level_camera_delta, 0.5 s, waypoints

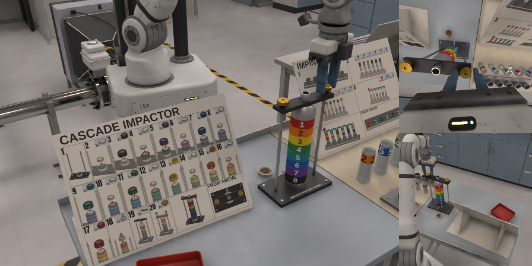R 299 399 895, 1 100 0, 75 0 66, 37. Base. Camera 683, -2 51 86, 100 3 0

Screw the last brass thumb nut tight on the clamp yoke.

R500499500500500500463 B500500500
